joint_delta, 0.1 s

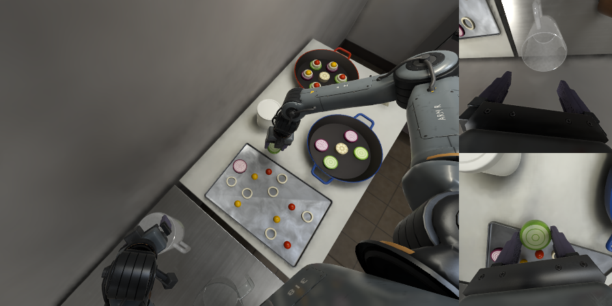R joints 70 61 -114 95 -49 -13 -15, 383 -393 1080, 0 0 -100, -69 -72 0, 60. L joints -19 -9 -7 144 -48 -105 46, 335 144 1291, 42 0 -91, 0 100 0, 94. Torso joints 786. Base. Head -35 69. Camera 206 -32 1893, 30 -21 -93, -57 -82 0

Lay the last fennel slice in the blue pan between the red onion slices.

R497557492483523527406498 L500501500500500500501500 B500500500 E501500
